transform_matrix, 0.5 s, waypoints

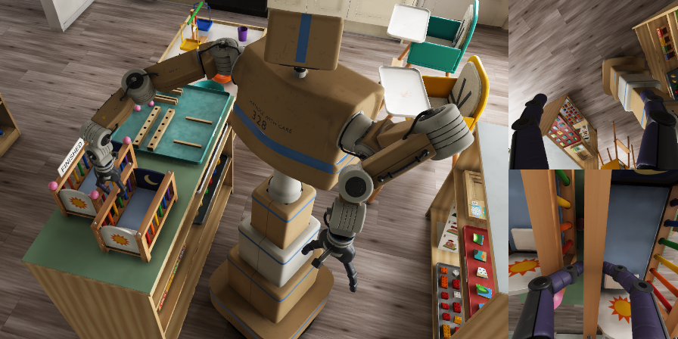R 458 -431 163, 0 0 -100, -48 88 0, 18, tips 0 -18 145, 0 17 146. L 325 374 455, 0 0 -100, 0 -100 0, 126, tips 0 75 146, 0 -74 147. Base. Camera 861 561 1439, -50 -42 -76, -67 74 4
right matrix: -0.877 -0.480 0.000 0.458 -0.480 0.877 0.002 -0.431 -0.001 0.002 -1.000 0.163; gripper: 0.018; thumb: 0.000 -0.018 0.145; index: 0.000 0.017 0.146
left matrix: 1.000 0.001 -0.002 0.325 0.001 -1.000 0.000 0.374 -0.002 0.000 -1.000 0.455; gripper: 0.126; thumb: 0.000 0.075 0.146; index: 0.000 -0.074 0.147
base: 0.000 0.000 0.000

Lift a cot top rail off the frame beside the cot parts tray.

right matrix: -0.877 -0.480 0.000 0.455 -0.480 0.877 0.001 -0.426 -0.001 0.001 -1.000 0.163; gripper: 0.003; thumb: 0.000 0.004 0.136; index: 0.000 -0.014 0.130
left matrix: 1.000 0.001 -0.003 0.325 0.001 -1.000 0.000 0.373 -0.003 0.000 -1.000 0.455
